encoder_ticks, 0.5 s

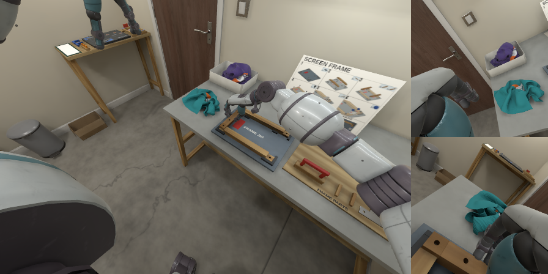R joints 90 18 -73 80 78 -53 -23, 774 169 56, 4 9 -100, 24 97 9, 24, tips 21 35 153, 29 79 154, 6 80 154. L joints 36 80 28 119 82 -95 24, 541 517 445, 0 0 -100, -100 0 0, 119, tips 21 13 152, 30 -130 154, 6 -130 154. Torso joints 451. Base. Camera 198 35 601, 55 29 -78, 46 -89 0
3070,2248,1218,2954,2936,1445,1785,24,21,35,153,29,79,154,6,80,154,2463,2953,2362,3404,2982,967,2322,119,21,13,152,30,-130,154,6,-130,154,451,0,0,2048

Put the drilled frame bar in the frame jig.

3084,2227,1200,2931,2922,1413,1799,10,23,57,147,29,65,150,6,72,152,2463,2953,2362,3404,2982,967,2322,119,21,13,152,30,-130,154,6,-130,154,451,0,0,2048
